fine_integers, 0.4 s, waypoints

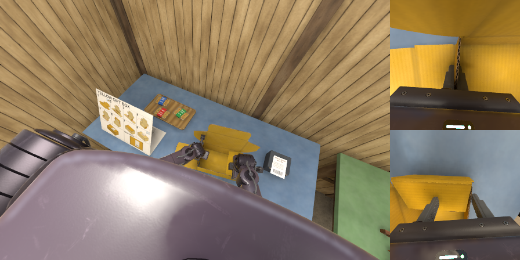R 353 -106 89, 6 0 -100, -97 -23 -6, 68. L 397 106 17, 27 0 -96, 0 -100 0, 3. Base. Camera 104 24 879, 45 18 -87, 38 -93 0
35302,-10639,8868,-24372,19237,-738,6797,39690,10590,1673,31087,-34,4308,280,0,0,0

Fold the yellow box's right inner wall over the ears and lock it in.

35223,-10605,6712,-24859,19379,33,7021,39358,10668,1046,31110,-350,4003,0,5,-1,0
